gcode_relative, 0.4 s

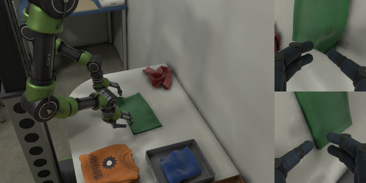R 327 -111 59, 66 6 -75, 75 -16 64, 22, tips 0 -20 146, 12 19 147, -12 19 147. L 330 109 60, 66 -7 -75, -75 -17 -64, 22, tips 0 20 146, 12 -19 147, -12 -19 146. Base. Camera 61 -1103 1152, 23 72 -65, 95 -30 0

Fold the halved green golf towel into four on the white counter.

T1 G91 G1 X-7.7 Y1.5 Z8.9 A-0.1 B0.6 C0.0 S21.9
T2 G91 G1 X-10.3 Y5.3 Z9.4 A0.4 B0.5 C0.0 S22.0
